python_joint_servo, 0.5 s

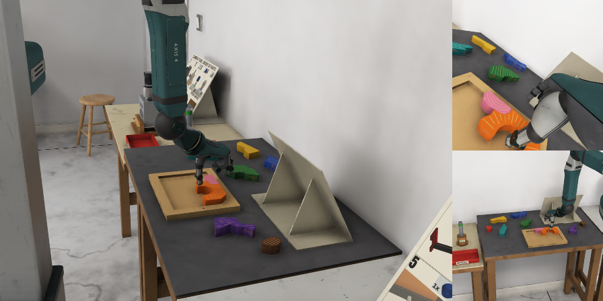R joints 64 75 103 -46 15, 320 -472 69, 23 -11 -97, 25 -96 16, 52, tips 15 1 125, 15 92 126, 6 43 74. Torso joints 909. Base. Camera -729 -281 557, 91 -19 -36, -19 -98 4
arm.servo_j([1.110, 1.312, 1.799, -0.800, 0.260])
arm.gripper.move(0.052)
arm.move_thumb(0.015, 0.001, 0.125)
arm.move_index(0.015, 0.092, 0.126)
arm.move_middle(0.006, 0.043, 0.074)
torso.move(0.909)
base.move(0.000, 0.000, 0.000)

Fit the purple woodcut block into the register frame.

arm.servo_j([1.237, 1.318, 1.907, -0.984, -0.492])
